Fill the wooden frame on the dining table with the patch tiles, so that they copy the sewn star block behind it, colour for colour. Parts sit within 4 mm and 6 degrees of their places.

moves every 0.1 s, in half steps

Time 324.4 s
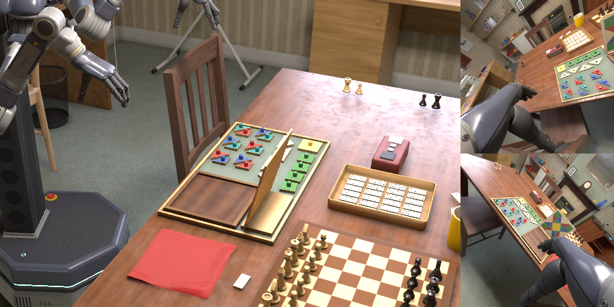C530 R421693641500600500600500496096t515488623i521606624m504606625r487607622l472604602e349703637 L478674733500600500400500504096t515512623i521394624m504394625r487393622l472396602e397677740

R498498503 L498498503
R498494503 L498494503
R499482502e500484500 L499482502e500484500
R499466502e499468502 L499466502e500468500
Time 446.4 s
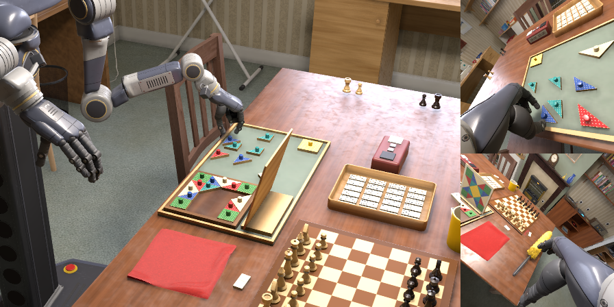C530 R427668516500600500597500475096t515488623i521606624m504606625r487607622l472604602e356678527 L506745697500600500401500487013t515473624i515433625m507457574r490460566l478462559e407720689

hold
hold
hold
L502512501t500496500i500504500
L501522503
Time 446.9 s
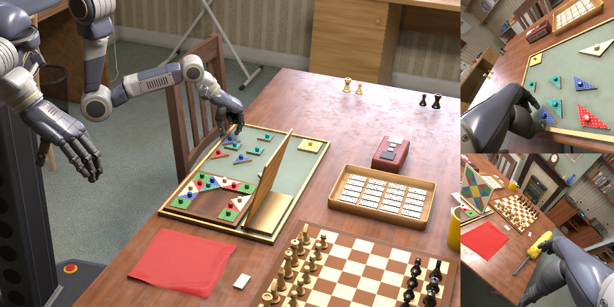C530 R427668516500600500597500475096t515488623i521606624m504606625r487607622l472604602e356678527 L506747697500600500401500487012t515473624i515434625m507457574r490460566l478462559e407720689

L501522503t500496500i500504500
L499516502t500496500i500505500
L499508502
Lt500497500i500505500
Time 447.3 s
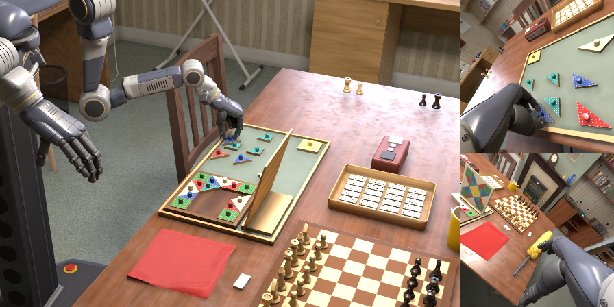C530 R427668516500600500597500475096t515488623i521606624m504606625r487607622l472604602e356678527 L506750697500600500401500487004t515468624i515439625m507457574r490460566l478462559e405720690

L499500502t500496500i500505500
Li500505500
Lt500499499i500502499
Lt501495498i501506497m500500498r500500498l500499499
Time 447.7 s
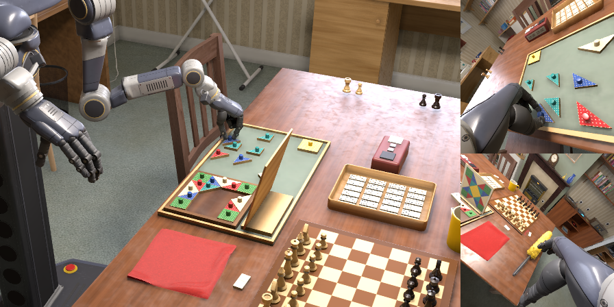C530 R427668516500600500597500475096t515488623i521606624m504606625r487607622l472604602e356678527 L506750697500600500401500487002t515466625i516442626m507457574r490460566l478462559e405720690

Li501506497m500500497r500500497l501500497
Lt501493498i501506498l501499497
L499492502m500500497r500500497
L499478502m500500497r500500497l501500498
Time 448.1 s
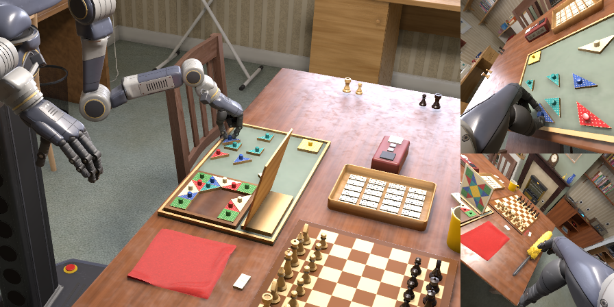C530 R427668516500600500597500475096t515488623i521606624m504606625r487607622l472604602e356678527 L506750697500600500401500487001t515466624i516443625m507457571r490460563l479461557e406720690

L499468494m500500497l500500498
L500464481m500500497r500500497l500500498
L502466461
L503474437m500500497r500499498l500499499
